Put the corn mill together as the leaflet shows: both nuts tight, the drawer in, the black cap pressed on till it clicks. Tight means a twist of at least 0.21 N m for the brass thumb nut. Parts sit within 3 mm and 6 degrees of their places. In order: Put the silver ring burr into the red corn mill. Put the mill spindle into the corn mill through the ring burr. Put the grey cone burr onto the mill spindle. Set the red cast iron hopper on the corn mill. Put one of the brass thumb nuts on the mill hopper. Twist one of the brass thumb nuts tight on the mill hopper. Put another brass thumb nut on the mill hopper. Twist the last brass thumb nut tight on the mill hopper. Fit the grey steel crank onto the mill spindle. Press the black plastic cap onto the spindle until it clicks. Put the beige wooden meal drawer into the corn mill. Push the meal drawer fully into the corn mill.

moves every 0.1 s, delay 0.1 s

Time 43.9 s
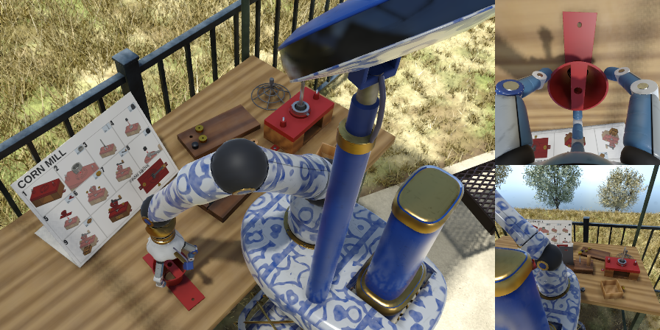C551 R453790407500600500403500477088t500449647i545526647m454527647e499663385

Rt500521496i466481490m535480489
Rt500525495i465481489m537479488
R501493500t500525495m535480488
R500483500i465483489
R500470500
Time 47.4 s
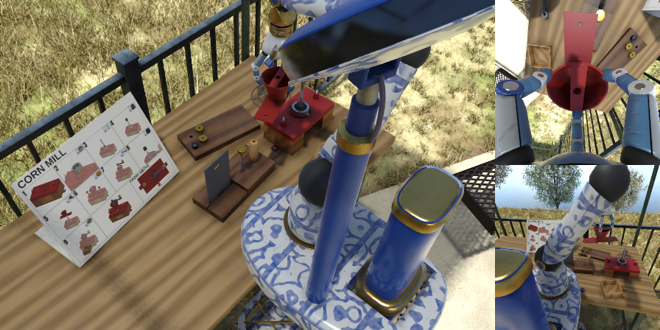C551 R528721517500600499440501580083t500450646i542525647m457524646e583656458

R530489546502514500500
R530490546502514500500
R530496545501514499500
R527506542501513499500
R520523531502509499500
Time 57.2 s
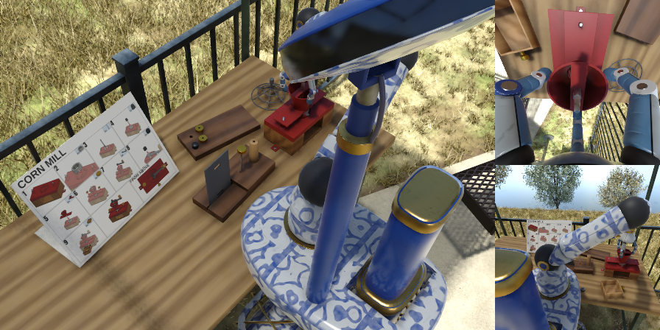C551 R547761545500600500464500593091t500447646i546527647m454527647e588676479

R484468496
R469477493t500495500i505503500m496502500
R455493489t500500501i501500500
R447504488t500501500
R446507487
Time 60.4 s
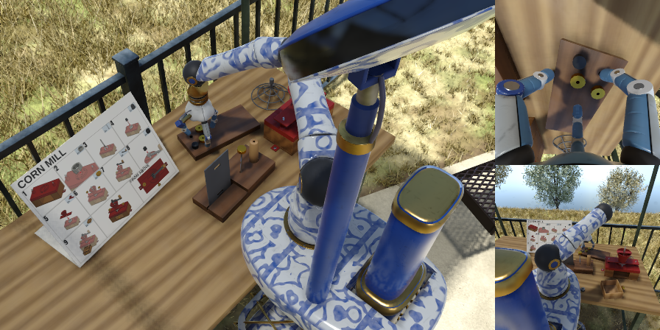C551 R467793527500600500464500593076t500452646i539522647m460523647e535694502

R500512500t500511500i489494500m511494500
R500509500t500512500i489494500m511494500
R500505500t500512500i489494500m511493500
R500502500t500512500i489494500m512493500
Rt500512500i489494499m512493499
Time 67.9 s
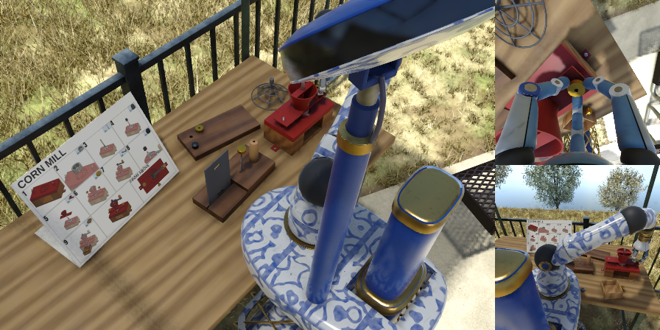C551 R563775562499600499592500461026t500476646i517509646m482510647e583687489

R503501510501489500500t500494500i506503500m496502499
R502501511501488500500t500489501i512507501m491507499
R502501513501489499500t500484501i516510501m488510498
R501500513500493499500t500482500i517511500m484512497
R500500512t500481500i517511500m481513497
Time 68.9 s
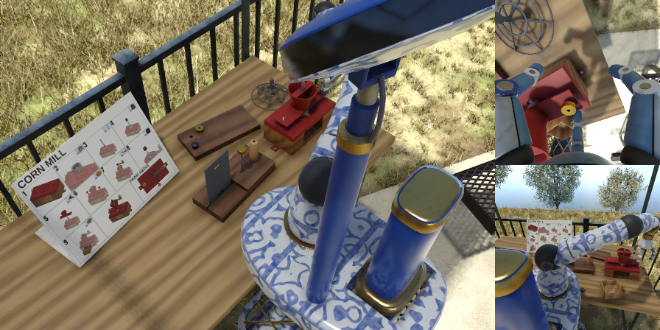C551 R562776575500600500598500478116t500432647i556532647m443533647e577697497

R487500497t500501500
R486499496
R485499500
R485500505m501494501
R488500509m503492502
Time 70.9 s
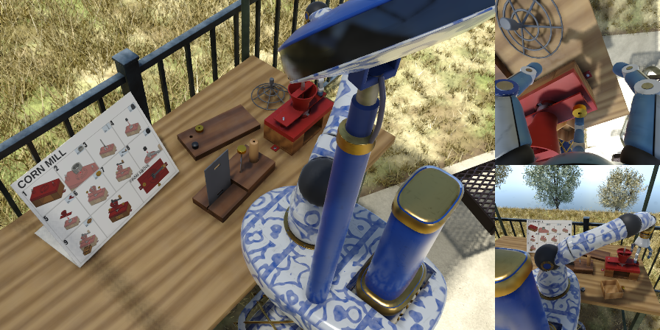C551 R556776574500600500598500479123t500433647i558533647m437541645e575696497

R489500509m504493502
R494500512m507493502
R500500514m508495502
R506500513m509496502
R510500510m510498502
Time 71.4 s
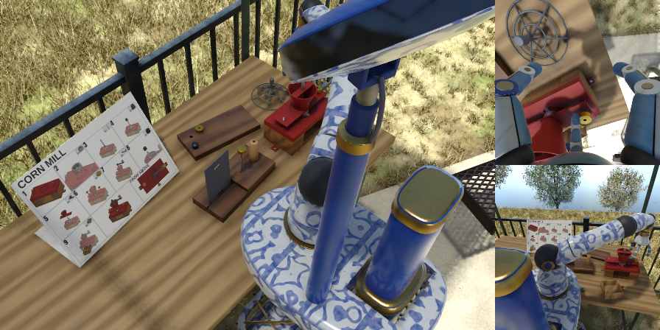C551 R554776580499600500598500478119t500433647i558533647m437530646e569701501

R514500505m509500501
R516501501
R516501496m502506500
R513501491m497510500
R508501486m493513499
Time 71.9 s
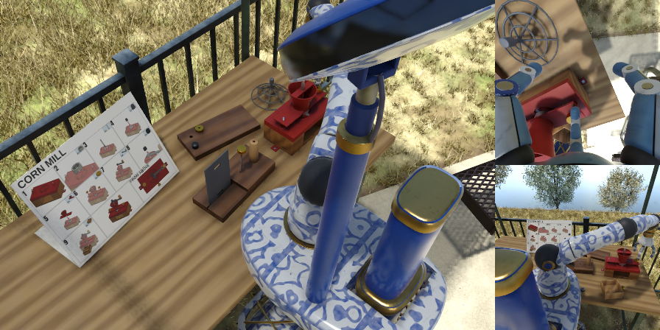C551 R560775581500600500598500478108t500433647i558533647m453524648e570702501

R501501484m488514498
R494501486m485510498
R490500489m487507497
R487500494m490503498
R487499499m495500499
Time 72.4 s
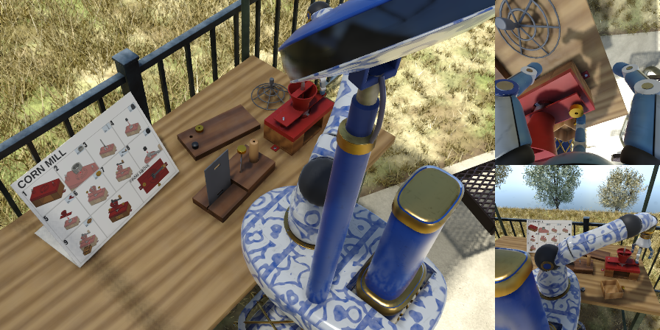C551 R558776574500600500598500479121t500433647i558533647m441542645e576696497

R488500504m498497500
R490500509m501495501
R494500513m503493501
R499500514m506491502
R506500513m510491503
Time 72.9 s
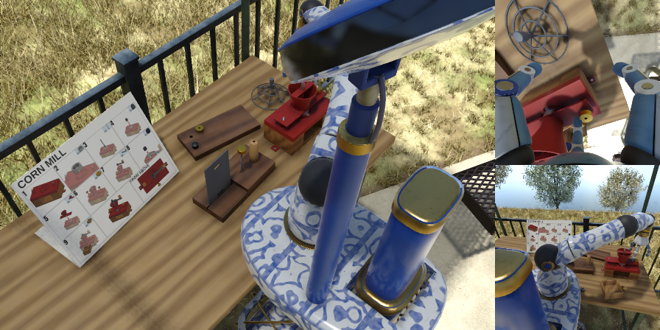C551 R553776578500600500598500478125t500433647i558533647m431536644e570700501

R511500510m513494503
R514500506m512495503
R516500502m513500503
R517501497m512505502
R515502492m508511501
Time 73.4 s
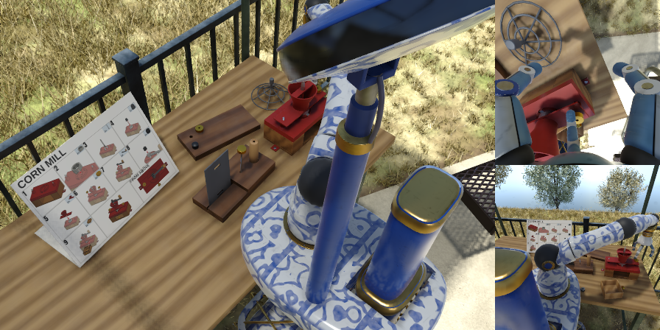C551 R559775581500600500597500477110t500433647i558533647m446518647e570702501

R509503487m500515501
R503503485m492517500
R498503486m485519499
R492503488m477517498
R487501492m477510497
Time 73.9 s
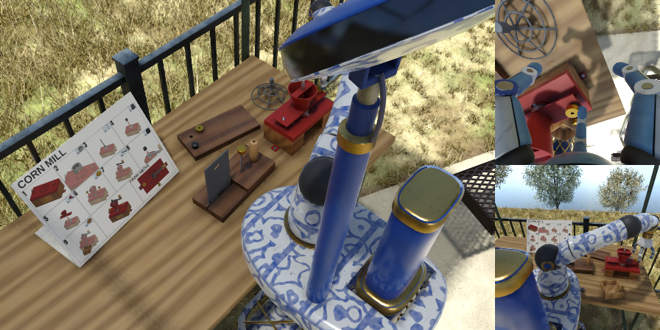C551 R560776575500600500598500479115t500433647i558533647m452541647e576697497

R485500498m482502497
R487500504m490498498
R490500509m500495500
R495500512m505491502
R499500513m509491503
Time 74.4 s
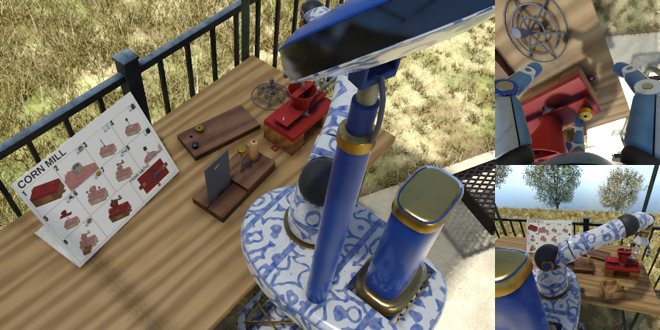C551 R553776577500600500598500478126t500433647i558533647m431541643e571699500

R505500513m513490504
R510500511m516493504
R515500507m515495503
R517500501m513502501
R516501495m507506500
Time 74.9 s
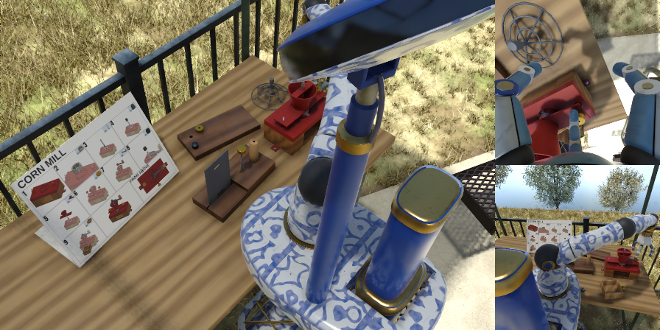C551 R557776581499600500597500477113t500433647i558533647m445523648e568703502

R513501491m501510500
R507501488m495511500
R501501485m490510499
R495501486m487508498
R492500489m486506498
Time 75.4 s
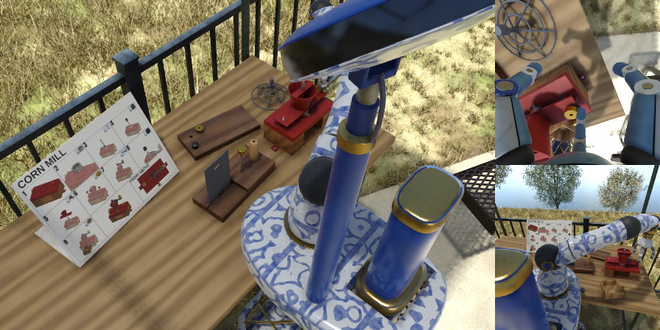C551 R561776576500600500598500479114t500433647i558533647m452538647e576697498

R492500493m487503498
Rm490499499
Rm494496500
Rm499493501
Rm503494501
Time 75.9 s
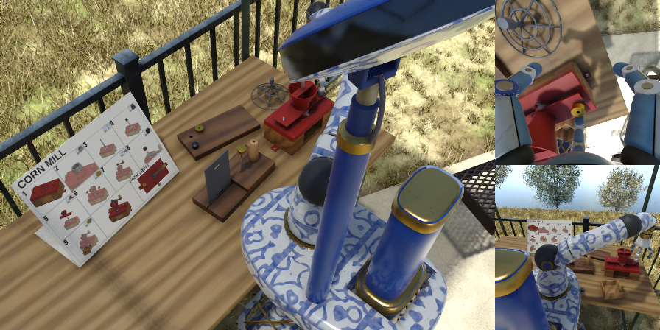C551 R558776574500600500598500479122t500433647i558533647m438539646e576696497

Rm504495501
R501500500m504497501
Rm504497501
Rm505496501
hold
Rm506496501
hold
R496500501m507496501
R491500501
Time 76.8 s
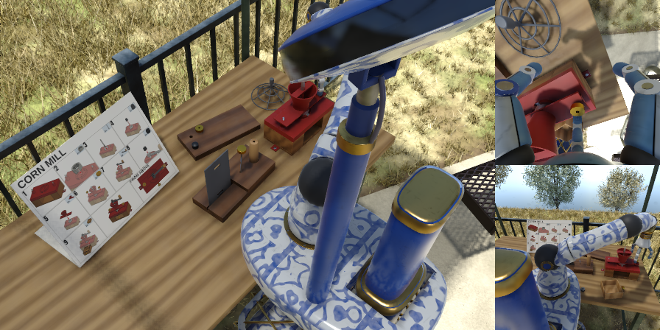C551 R558776574500600500598500478120t500433647i558533647m440535646e576696497

R487500503
R487500508m508493502
R490500512
R496500515m511494502
R503500514
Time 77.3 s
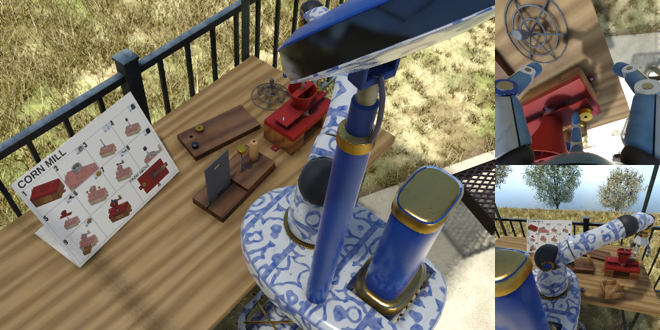C551 R553776578500600500598500478116t500433647i558533647m443529647e571700500

R508500511m507500501
R511500507m503503500
R513500503m500505500
R513500498m497505500
R513500493m494506499
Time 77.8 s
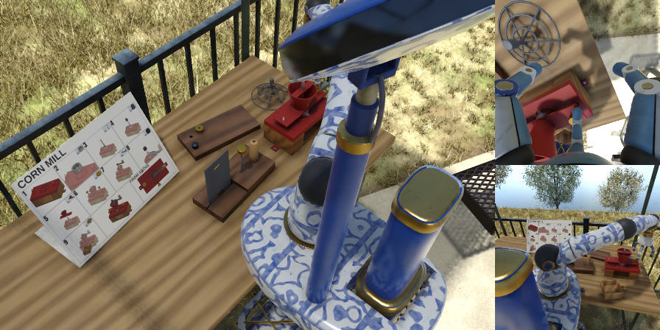C551 R559776581500600500598500478110t500433647i558533647m451528648e570703501

R509500489m492507499
R503500486m489507498
R497500485m487505498
R491500487m488504498
R487500491m491502498
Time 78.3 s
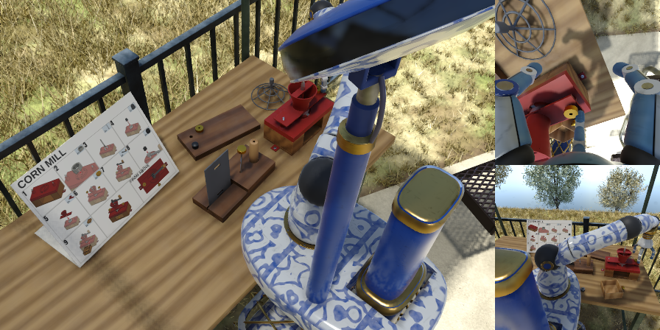C551 R560776575500600500598500479119t500433647i558533647m442539646e576697497

R486500497m495498499
R487499502m498496500
R488499507m500495501
R492500511m502495501
R497500513m505496501
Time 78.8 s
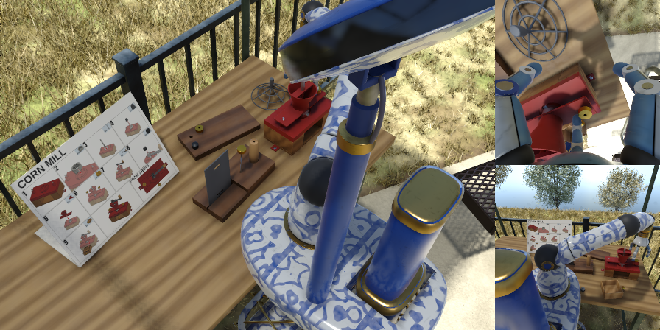C551 R554776577500600500598500478122t500433647i558533647m435535645e572698499

R503500513m506497501
R508500512m508498501
R512500508m508498502
R515500503m510504502
R516501498m508508501
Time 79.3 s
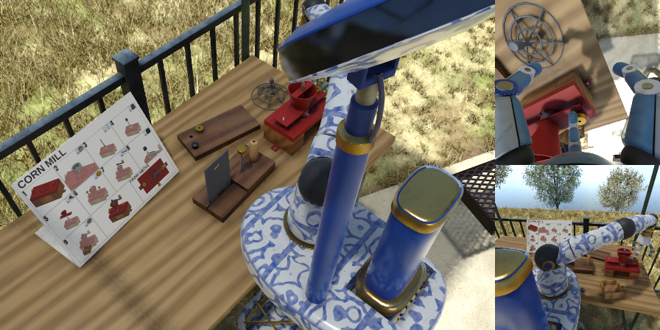C551 R557776581499600500597501477114t500433647i558533647m442523647e569703502

R515501493m504512500
R511502489m497514499
R505501485m491513499
R498500485m487509498
R493500487m488507498
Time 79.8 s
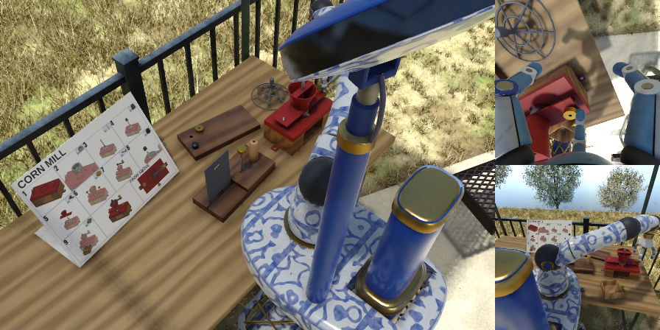C551 R561776576500600500598500478116t500433647i558533647m448539647e576698498

R493500488m490501498
R499500488m494499499
R503499489m499495501
Rm503494501
hold
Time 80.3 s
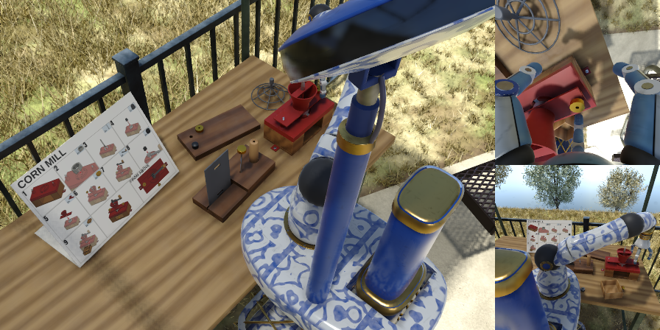C551 R560776571500600501598500478121t500433647i558533647m439538646e579694495

hold
hold
R501500498t500501500i498499500m503498501
R502500497t500507500i493496500m508495501
R502500494t500510500i490495500m511493500
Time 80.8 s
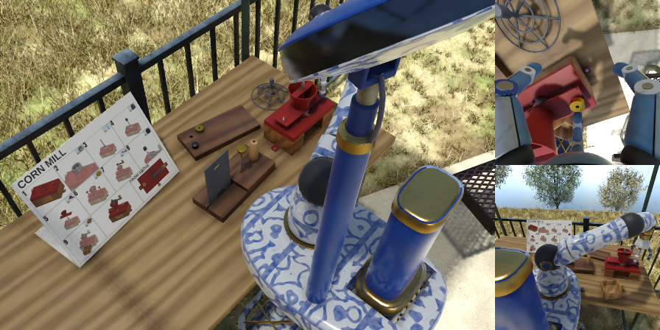C551 R560776570500600500598500478116t500434647i557533647m443533647e580694495

R502500492t500510500i490495500m510494500
R502500491t500507500i490494500m510494500e503491495
R503500492t500505500i490494500m510494500
R503499493498496501500t500505500i490494500m510494500
R503500493496491503500t500506500i490494500m510494500
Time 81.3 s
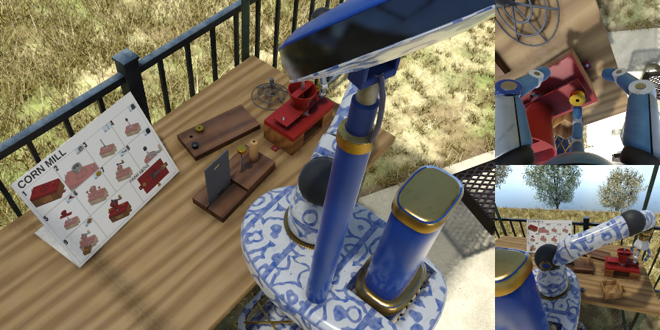C551 R561776566500600500598500479084t500447647i542524647m459524647e582690492

R503500494495486504500t500508500i490494500m511494500
R502500494494483504500t500510500i489494500m511494500
R502500495495480502500t500512500i489494500m511494500
R501500496497478501500t500512500i495497500m505497500
R501499496498481500500t500513500i495497500m505497500
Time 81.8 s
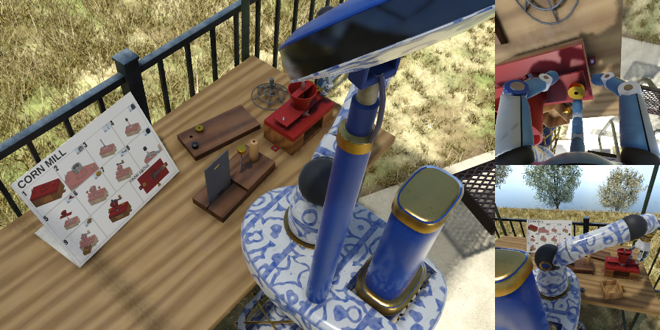C551 R562776563496600491599505514048t500463647i526515647m475515647e584694493

R501500496499486500500t500504499i495497498m505497498
R500500498500492500500t500513496i481489492m519489492
Rt500504500i499499500m501500500
Rt500509498i492495497m508495497
Rt500498502i506504503m494504503
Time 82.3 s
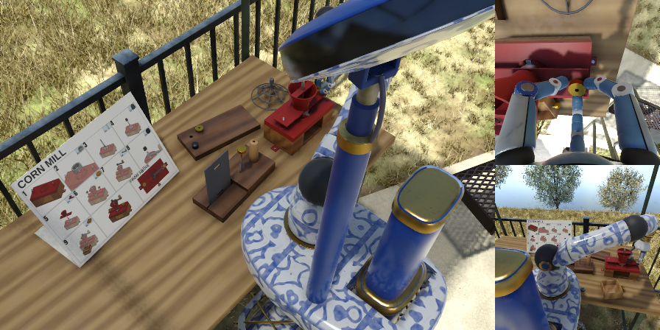C551 R562776562497599490596505527028t500475645i518510645m482510645e584694493

Rt500498501i506504502m493504502
Ri507504502m492505502
Ri504502501m497502501
Ri501500500
Rm501499500
Ri499500500
Ri499500500
hold
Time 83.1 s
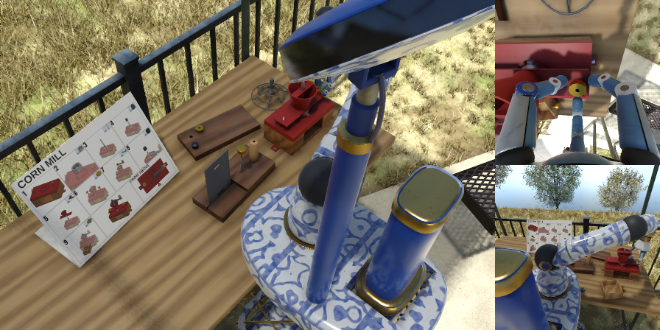C551 R562776562497599490596505527038t500473646i523514647m476514647e584694493

R499500500t500505500i495497500m506497500
Rt500511500i491494500m511494500
R500501500t500504499i495497498m506497498
R500500499t500512494i482489490m517490490
Rt500521487i470482478m529484478
Rt500528482i462477468m535480469
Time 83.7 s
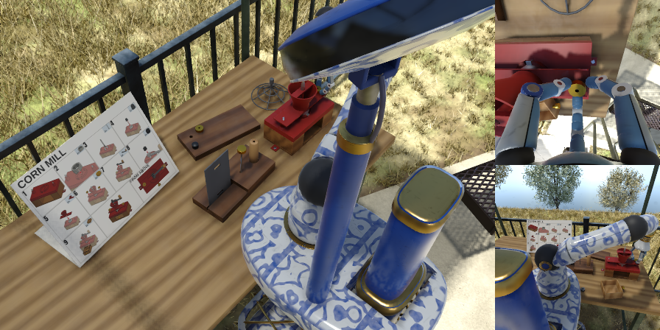C551 R563776562497599490596505526024t500481645i519512647m483509646e584694493

Rm534480471
Rt500526483i465476469
R499498500499504501500i467475470
R499498500499511501500
R499498499499517500500i467475470
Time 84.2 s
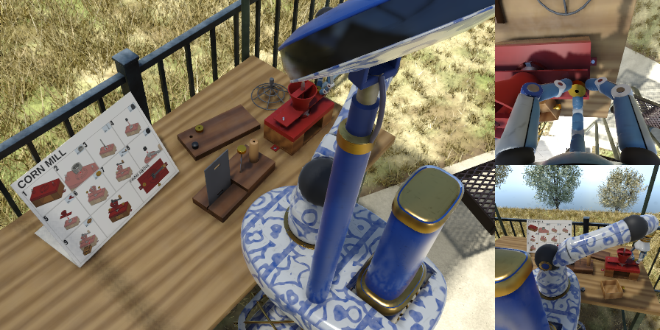C551 R563776562496600491598505519022t500482644i517512646m485510645e585694492

R499498500500519500500
R499498500500519501500
R499498500499519501500i464479470m530477473
R499498501499519501500
R499498501500519500500i462482469m527475474
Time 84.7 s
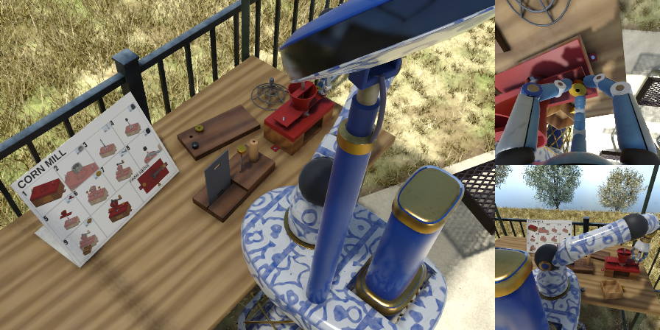C551 R562776562493599492599505484021t500483644i520507646m488513644e585692491

R499498501500519500500
R499498502500519501500i461485470m526473474
R500498502500519501500i460487469m525472474
R500498501500520500500
R500498501500517500500i458490469m524470474
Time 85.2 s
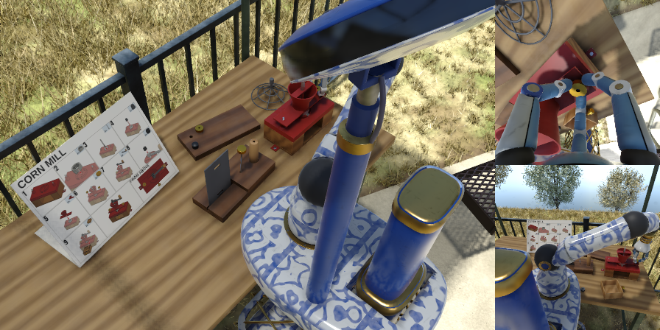C551 R562776561492600495588505453021t500483644i522503645m489514644e585690490

R500497501500513501500
R500497501500509501500t501525484i457494469m523469473
R500500500500497500500
Rt501525484i456496469m523467472
Rt501525484i456497470m523467472
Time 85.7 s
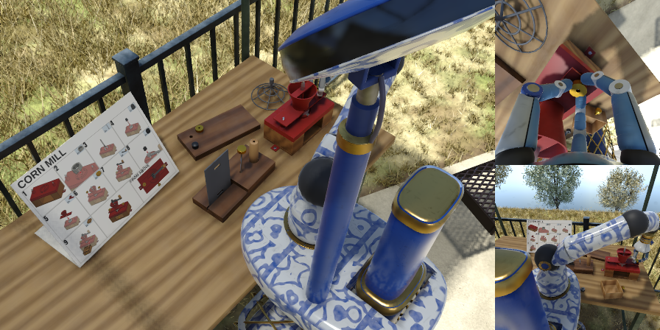C551 R562777562491600496585505448021t500483644i521502645m489513644e585689489

R500500500499501500500
Rt501525484i455498469m523466472
R500499500t501515492i470496484m517480485
Rt500501499i497500499m502498499
R500498500500499500500t500499500i501500500m500501500
R500496500501495499500t500499500i502501500m499500500
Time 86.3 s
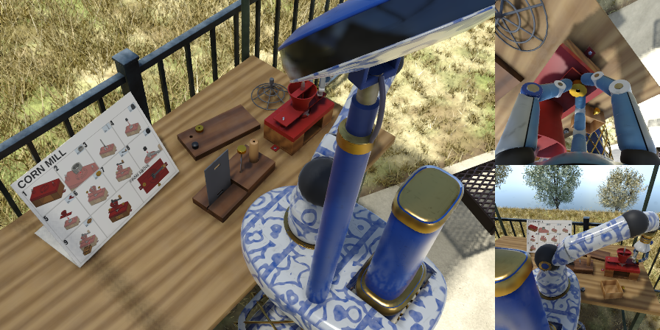C551 R562776561492600496586505449023t500481644i522503645m488514645e585689490

R500494500502488497500t500499500i502501500m498500500
R499491500503481495500t500498500i502502500m498500500
R499483499503480495500t500491501i506507501m490503501
R499469499502485497500t500490501i504509501m489502501
R497457499501492498500t500492502i503509501m490501502
